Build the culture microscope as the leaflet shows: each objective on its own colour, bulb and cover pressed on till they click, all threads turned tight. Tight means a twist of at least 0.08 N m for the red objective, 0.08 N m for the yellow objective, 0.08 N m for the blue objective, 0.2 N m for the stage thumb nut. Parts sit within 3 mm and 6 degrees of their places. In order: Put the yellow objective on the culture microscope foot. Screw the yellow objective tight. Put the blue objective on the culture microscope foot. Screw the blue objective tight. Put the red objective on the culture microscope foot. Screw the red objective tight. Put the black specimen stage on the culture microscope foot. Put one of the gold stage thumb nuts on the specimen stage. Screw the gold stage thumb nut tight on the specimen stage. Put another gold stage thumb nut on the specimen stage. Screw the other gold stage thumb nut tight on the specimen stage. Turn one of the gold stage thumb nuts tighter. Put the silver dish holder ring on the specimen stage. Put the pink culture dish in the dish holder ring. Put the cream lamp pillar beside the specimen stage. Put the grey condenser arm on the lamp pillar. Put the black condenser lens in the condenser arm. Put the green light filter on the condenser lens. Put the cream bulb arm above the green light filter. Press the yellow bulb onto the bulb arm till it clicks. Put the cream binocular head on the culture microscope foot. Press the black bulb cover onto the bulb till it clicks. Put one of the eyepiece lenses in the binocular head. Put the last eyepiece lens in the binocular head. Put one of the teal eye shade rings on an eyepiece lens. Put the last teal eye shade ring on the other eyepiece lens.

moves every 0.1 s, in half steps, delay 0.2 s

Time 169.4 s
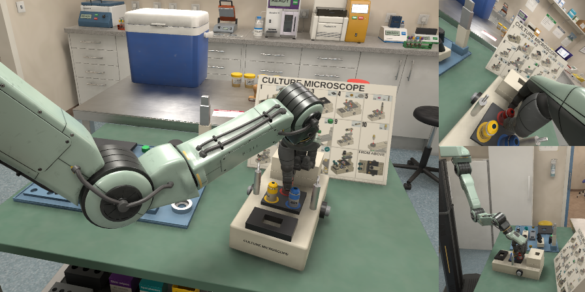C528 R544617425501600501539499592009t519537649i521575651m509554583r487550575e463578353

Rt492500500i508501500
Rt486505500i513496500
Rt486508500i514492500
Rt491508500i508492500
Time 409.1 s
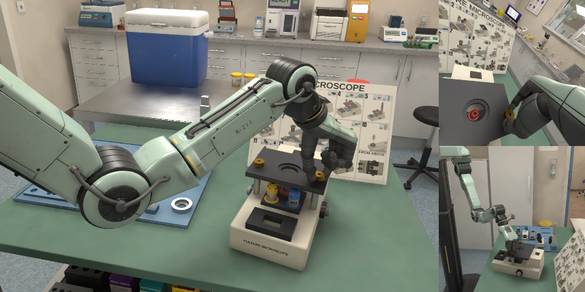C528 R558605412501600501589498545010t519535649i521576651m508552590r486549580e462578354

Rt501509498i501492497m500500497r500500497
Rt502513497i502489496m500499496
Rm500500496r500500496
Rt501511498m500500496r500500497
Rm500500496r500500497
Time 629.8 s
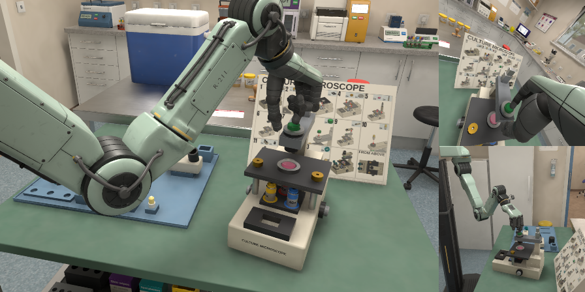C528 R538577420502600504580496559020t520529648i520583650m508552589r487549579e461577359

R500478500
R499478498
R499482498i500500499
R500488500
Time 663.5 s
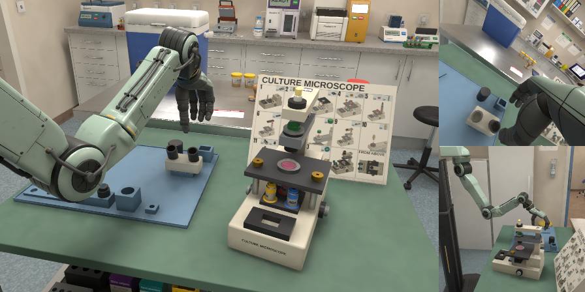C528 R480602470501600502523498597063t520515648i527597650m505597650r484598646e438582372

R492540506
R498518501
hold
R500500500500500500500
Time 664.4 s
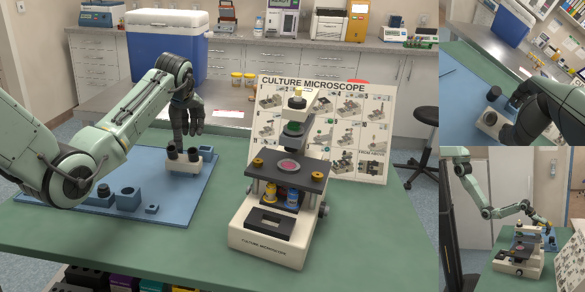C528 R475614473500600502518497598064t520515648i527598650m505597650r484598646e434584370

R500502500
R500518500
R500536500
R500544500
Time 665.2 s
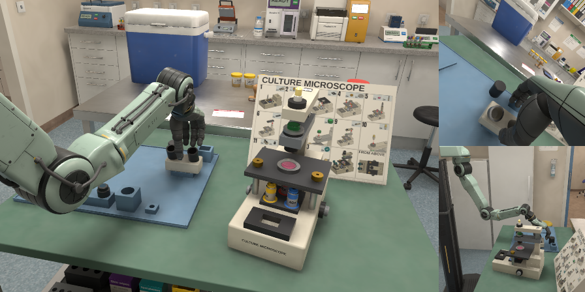C528 R475624473500600502518498598064t520515648i527598650m505597650r484598646e434585368

R499532498m500495500r500495500
R500516500t500504500i500495500m500495500r500495500
R500506500t500504500i500495500m500495500r500494500
Rt500499500i500495500m500495500r500494500
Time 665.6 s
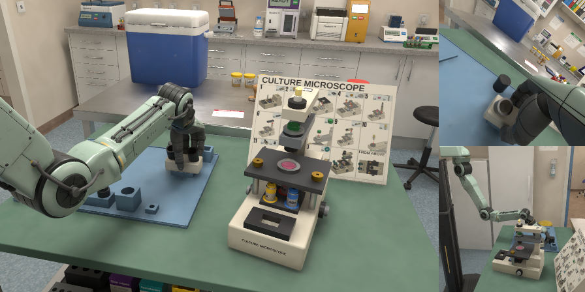C528 R475633473500600502519498598054t520520648i527593650m505592650r484594646e433586367

Rt499500500i501500500m500499500r500495500
Rt500513498i500495499m500498499r500498499
Rt502526495i500489498m500495498r500497499
Rt503533493i499484497m500492498r500495499
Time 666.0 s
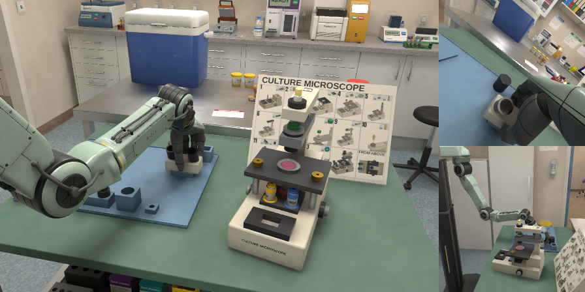C528 R475633474500600502519497598052t520519649i527590650m505590650r484589646e433586367

Rr500496499
Rt502532492i500481496m501489497r501495499
Ri500481496
R500496500
R498482501
R500462500
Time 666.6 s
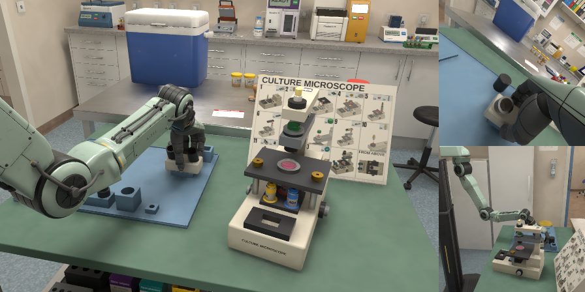C528 R475633473500600502519498598048t520522649i527589650m505589650r484589646e433586367

R502438495
R506422486
R513414464500502500500
R520414444500504500500
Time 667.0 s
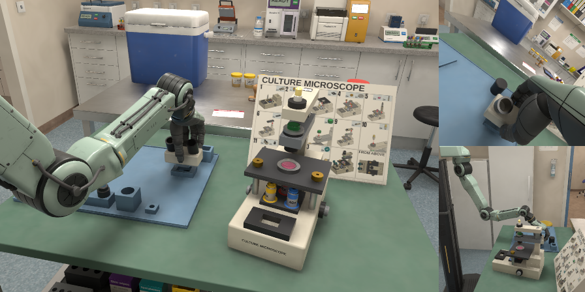C528 R476624473501600503519497598048t520522649i527589650m505589650r484589645e433586367

R526426425498504501500
R529438414498504501500
R533452408498504501500
R535460404498506501500
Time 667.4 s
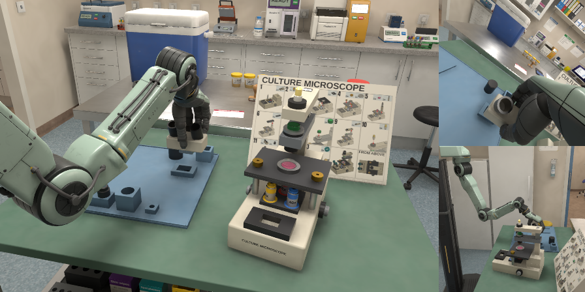C528 R480607460501600503522497598048t521522649i527589650m505589650r484589645e435587364

R538468401498506501500
R542474401498506501500
R549482404498506501500
R558488408498506501500
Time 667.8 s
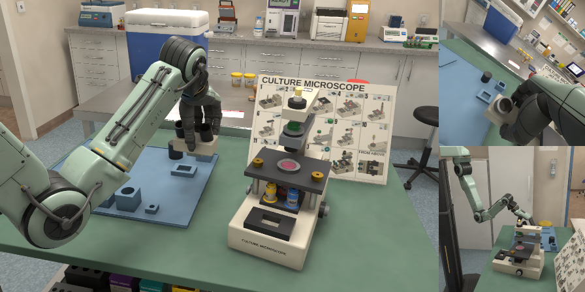C528 R488599439501600503526497597048t521522649i527589650m505589650r484588645e436590355

R567496413496506502500
R574500418497506499500
R577506423497508499500
R580512428498508501500
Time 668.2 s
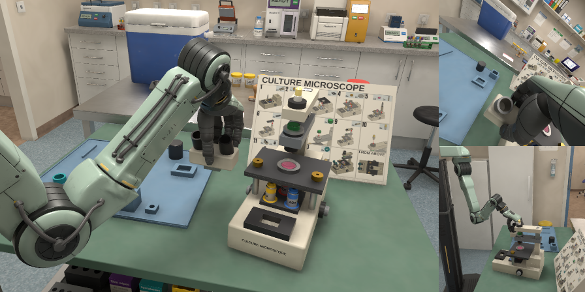C528 R501598419501600503530497595048t521522649i527589650m505589650r484588645e440592347

R582516432498506501500
R582522436499506498500
R573534445499506498500
R560544455499506498500
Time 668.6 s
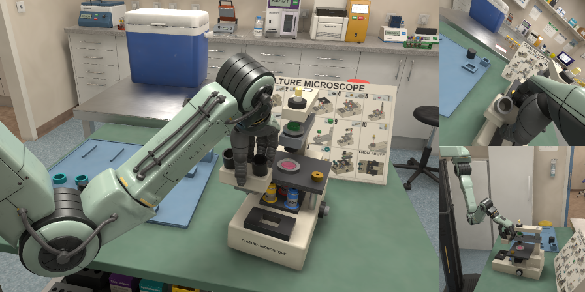C528 R519601404500600502535498594048t521522649i527589650m505589650r484588645e446590342

R535542472
R514532488
R501516497t500532492m500491498
R498504501
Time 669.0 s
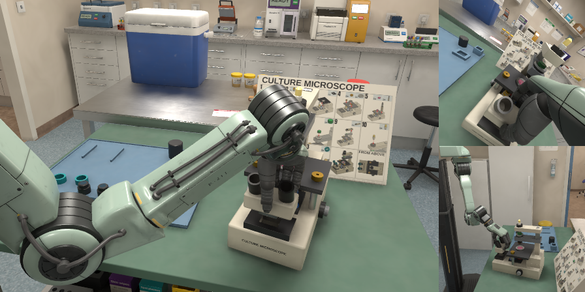C528 R530610396501600502538498593048t521522649i527589650m505589650r484588645e450590338

hold
hold
hold
hold
hold
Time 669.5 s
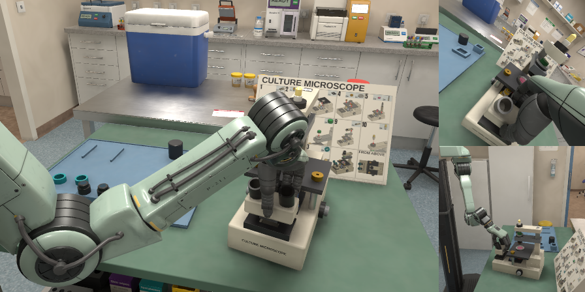C528 R530612396501600502538498593048t520522649i527589650m505589650r484589645e449590338

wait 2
R499498498499500503500
R499500498500500504500
R502502499500500504500
R502504499
R499504498499498503500
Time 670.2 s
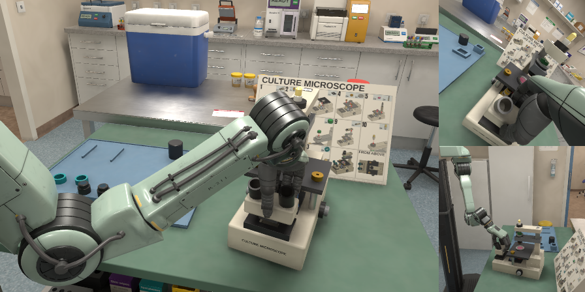C528 R530612396500600502538498593048t520522649i527589650m505589650r484589645e449590338

R499506498
R500506500501500502500
R498508501
R497510499
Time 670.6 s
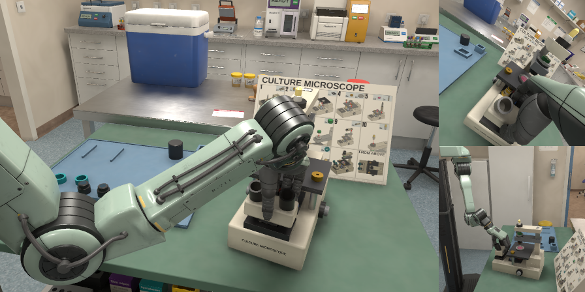C528 R531614395498600502537499593048t520522649i527589650m505589650r484589645e450589338

R497510499
R497510499
R497508499
hold
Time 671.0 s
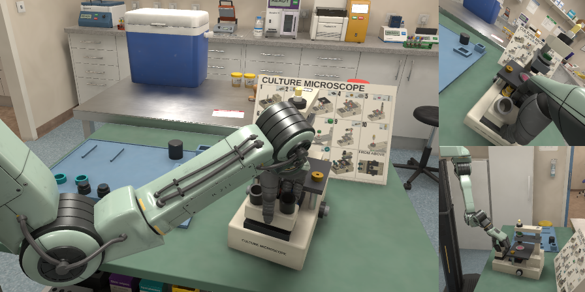C528 R531616395497600502537499593048t520522649i527589650m505589650r484589645e450590337

R498500501
hold
hold
R500498500500500500500
hold
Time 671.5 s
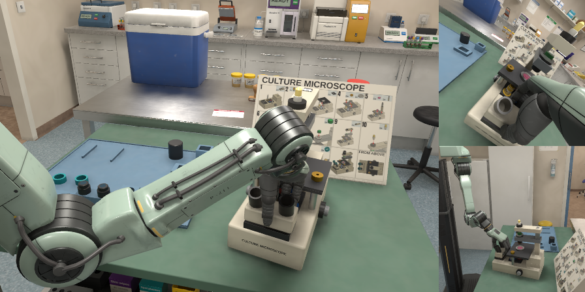C528 R531617395498600502537499593048t520522649i527589650m505589650r484589645e449590337

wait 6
R500500500t500523495i500487498m501493499r500498500
Rt500507499i500496499m500498499r500499500
Rt500499500i500501500m500501500r500501500
hold
Ri500501500m500501500r500501500
Rt500499500m500502500r500501500
Rt500497500i500503500m500504500r500503500
Rt500495500i500505500m500506500r500505500
Rt500498500m500506500
Ri500501500m500506500
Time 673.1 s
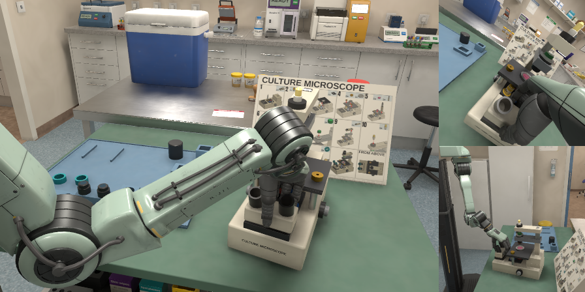C528 R531617395498600502537499593054t520519649i527592650m505591650r484591646e449590337

R499496503t500501500i500499500m500506500
R500480504m500506500
R500462504
R499442503
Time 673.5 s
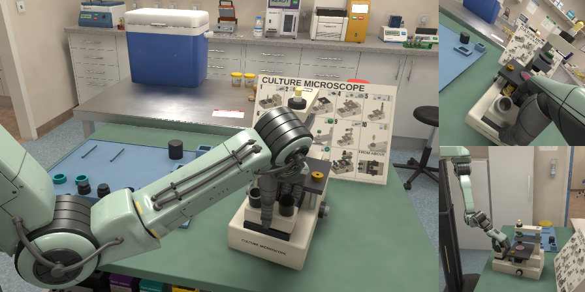C528 R530617395498600503538499593059t520517649i527595650m505594650r484595646e449590337

R500434500m500499500
R500444500m500496500
R500464500
R500482500t500501500
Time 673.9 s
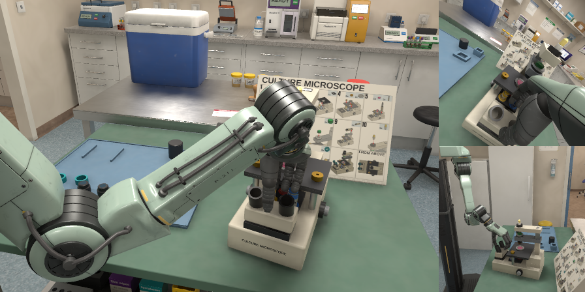C528 R530606395498600502537499593061t520517649i527595650m505599650r484595646e453588338

hold
hold
hold
Rt500496500i499505501m500493497r500498499
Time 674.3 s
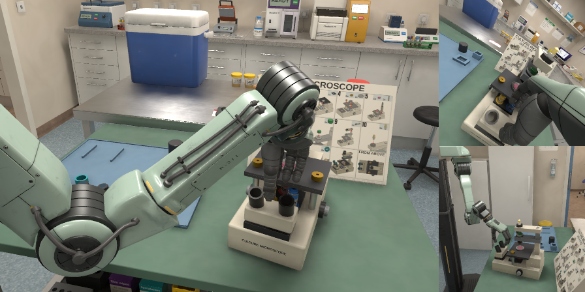C528 R530601395497600502537499593058t520517649i527595650m505595650r484595646e455587339

Rt499487502i496515502m501475484r500481492
Rt499477500i494524500m502462463r501458469
Rt500476498i494523497m502470454r502458448
Rt500483497m502485465r501477448
Rm501495483r501494472
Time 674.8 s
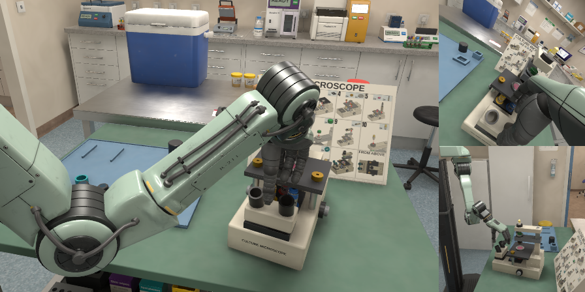C528 R530601395497600502537499593067t519504650i523612652m506567630r485571633e455587339

Rm500497492r501499491
Rm500500494r501501495
R498496501t501507501i500498500m500501495
R494480506t500510501i499495501
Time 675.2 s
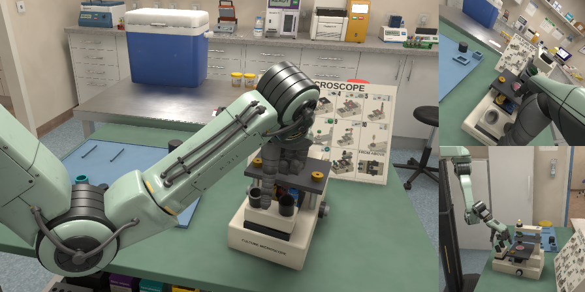C528 R530601395497600502537499593082t519487647i520625648m508551594r486547584e455587339

R485466515t500512501i499492501
R464466535t500511500i500491501
R445472554t500511500i500490500
R431486566497498499500t500510500i500490500
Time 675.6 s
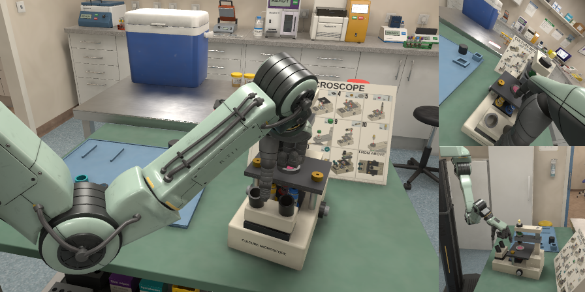C528 R529597397498600502537499593070t519497649i519619649m508552590r487548579e455586340

R425498572t500507500i500490500
R427508575t500506500i500490500
R432512577t500504500i500495500
R436516579t500504500i500495500
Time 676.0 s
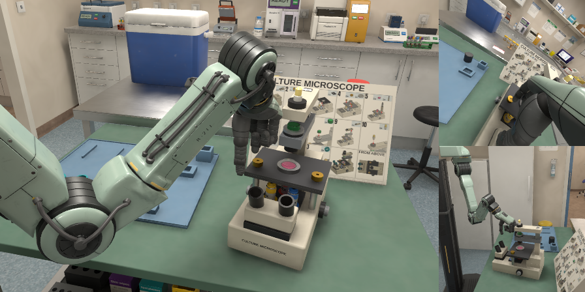C528 R515594410498600501537500593050t519510649i519606650m508552590r487548579e450588346

R439518582t500502500i500496500
R442520583t500512499i501486499m500500497r500500498
R445522584502498499500t500501500i500499500m500500501r499500500
R448524586m500500501r500500501
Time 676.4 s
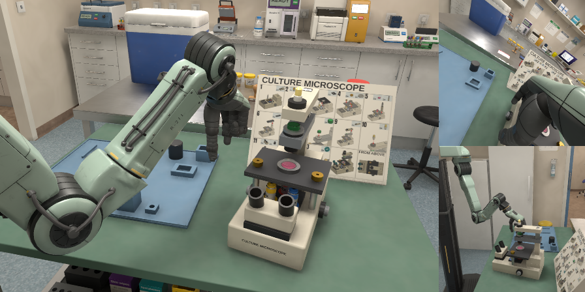C528 R501597428498600501537500593042t519514649i519598650m508552590r487548579e442589352

R449526588
R452528589501500497500
R454528588
R456530589
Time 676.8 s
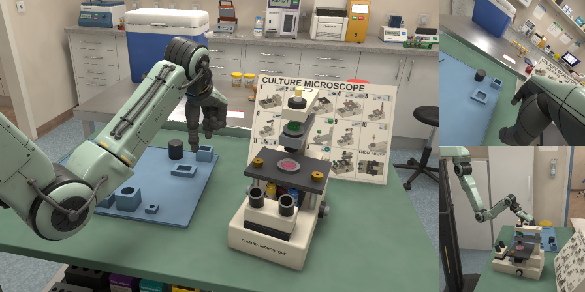C528 R489602447498600501536500593039t519516649i519596650m508552590r487548580e437589359

R459530590
R461532589
R461532589502498499500
R462534590
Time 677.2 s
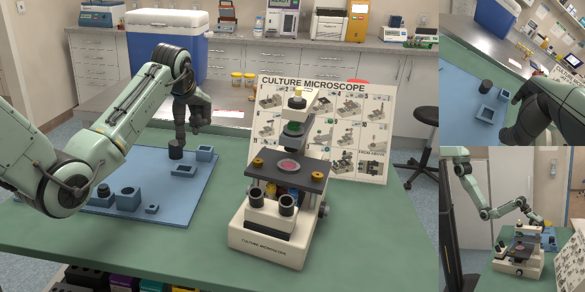C528 R479609466499600500536500593040t519516649i519597650m508552590r487548580e434586368

R464534589502500499500
R469532582
R473528573502500499500
R481520553
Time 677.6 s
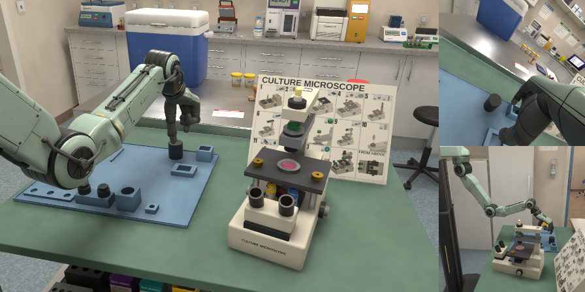C528 R470617486500600499535501594040t519516649i519597650m508552590r487548580e432579379

R490512532
R499504514
R502500504
hold
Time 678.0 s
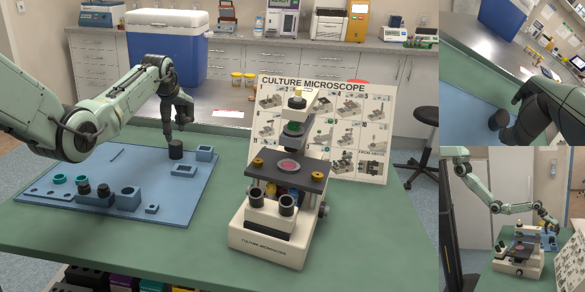C528 R465622498500600499535501594040t519516649i519597650m508552590r487548580e431573388

hold
hold
hold
hold
R499512498
